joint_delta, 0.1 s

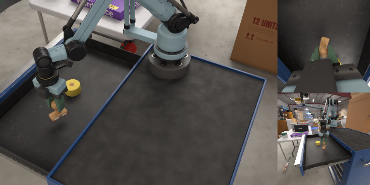R joints 38 46 141 0 90 -40, 345 -270 84, 0 0 -100, 3 -100 0, 30. Camera 831 297 894, -61 -31 -73, -46 89 1

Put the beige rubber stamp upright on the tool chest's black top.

R490399412500500509470
